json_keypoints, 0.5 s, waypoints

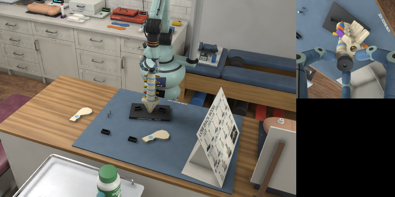R 478 98 307, 2 1 -100, -34 94 0, 41, tips 0 -28 133, 26 12 132, -24 15 132. Base. Camera 1744 541 1054, -77 -28 -57, -36 93 3
{"arm": {"points": [475.8, 96.8, 427.0, 488.3, 69.7, 306.9, 467.5, 126.6, 307.2], "thumb": [0.0, -28.0, 132.6], "index": [26.0, 12.3, 131.9], "middle": [-23.6, 15.1, 132.4]}, "base": [0.0, 0.0, 0.000]}

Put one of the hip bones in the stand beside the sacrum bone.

{"arm": {"points": [476.6, 103.8, 451.0, 488.7, 74.5, 331.4, 468.6, 131.1, 330.6], "thumb": [0.0, -27.7, 132.8], "index": [24.2, 13.7, 132.4], "middle": [-24.0, 13.8, 132.6]}, "base": [0.0, 0.1, 0.000]}
